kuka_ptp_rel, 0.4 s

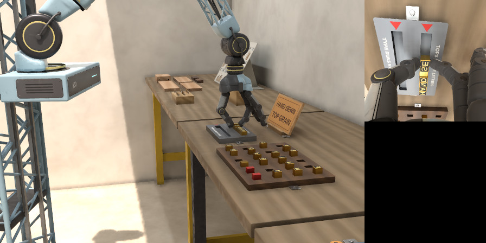R joints -20 45 1 106 -2 29 6, 666 230 27, 1 0 -100, 96 28 1, 15, tips 0 -20 176, 30 102 174, 0 18 178, -30 95 176. Torso joints 555. Camera 630 -1322 402, -10 97 -23, 99 9 -3

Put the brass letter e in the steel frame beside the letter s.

PTP_REL {A1 0.10, A2 0.18, A3 0.01, A4 -0.04, A5 -0.01, A6 -0.13, A7 -0.08}
GRIP(16.9)
SET_thumb({thumb_x 0.0, thumb_y -8.4, thumb_z 3.1})
SET_index({index_x 0.0, index_y -5.6, index_z 4.7})
SET_middle({middle_x 0.0, middle_y 11.7, middle_z 4.7})
